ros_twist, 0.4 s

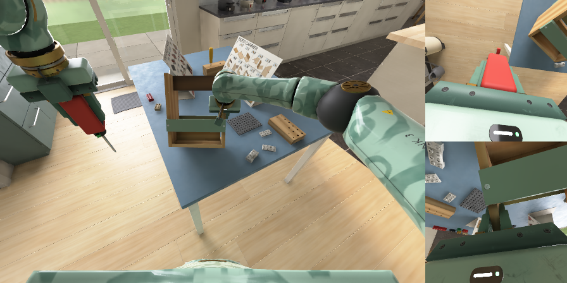R 641 -47 193, 41 -3 -91, 4 100 -2, 15. L 412 290 389, 5 5 -100, 37 -93 -3, 42. Base. Head 0 50. Camera 129 1 638, 64 0 -77, 0 -100 0

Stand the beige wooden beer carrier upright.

right_twist: {linear: {x: -0.011, y: -0.010, z: -0.052}, angular: {x: 0.06, y: -0.05, z: 0.00}}
right_gripper: {position: 0.000}
left_twist: {linear: {x: -0.002, y: -0.001, z: -0.001}, angular: {x: 0.00, y: 0.00, z: 0.00}}
left_gripper: {position: 0.032}
cmd_vel: {linear: {x: 0.000, y: 0.000}, angular: {z: 0.000}}
head: {pan: 0.00, tilt: 0.00}
